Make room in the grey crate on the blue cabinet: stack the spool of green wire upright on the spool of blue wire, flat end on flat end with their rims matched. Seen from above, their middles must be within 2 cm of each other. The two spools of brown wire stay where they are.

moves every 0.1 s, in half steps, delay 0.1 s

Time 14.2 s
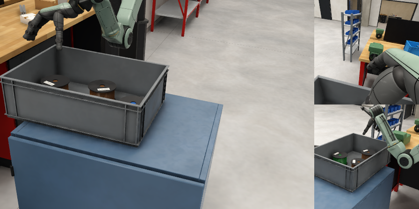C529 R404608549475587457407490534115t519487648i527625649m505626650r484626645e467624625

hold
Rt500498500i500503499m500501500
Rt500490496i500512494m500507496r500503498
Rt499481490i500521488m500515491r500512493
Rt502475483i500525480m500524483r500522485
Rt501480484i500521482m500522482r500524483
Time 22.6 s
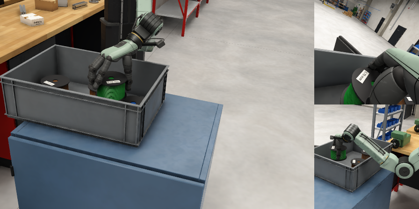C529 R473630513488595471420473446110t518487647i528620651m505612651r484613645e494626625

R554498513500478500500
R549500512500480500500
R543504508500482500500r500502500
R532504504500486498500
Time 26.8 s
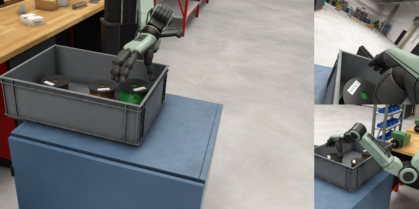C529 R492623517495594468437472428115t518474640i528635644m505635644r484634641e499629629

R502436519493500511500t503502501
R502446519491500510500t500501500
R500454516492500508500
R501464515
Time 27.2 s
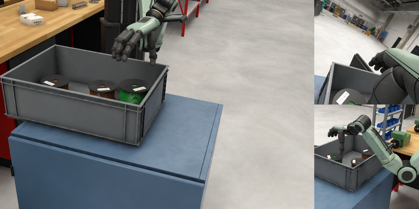C529 R492607522488591461439463430115t521477641i527635643m505636644r484637639e501627627

R499470512497502503500
R500484508
hold
hold
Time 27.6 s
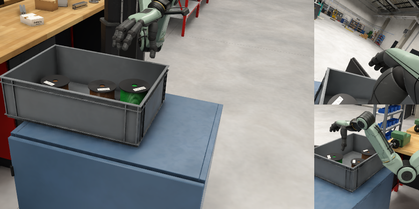C529 R492602524486590460440460431115t520477641i527635643m505636644r484637639e502626627

hold
hold
hold
R500500500
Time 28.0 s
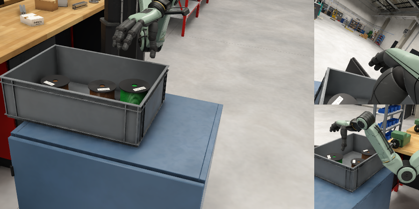C529 R492602524486590460440460431115t520477641i527635643m505636644r484637639e502626627

hold
hold
hold
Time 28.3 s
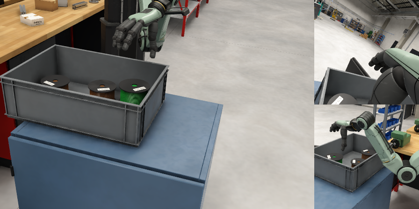C529 R492602524486590460440460431115t520477641i527635643m505636644r484637639e502626627

R500500500
hold
hold
hold
hold
hold
R500500500
done
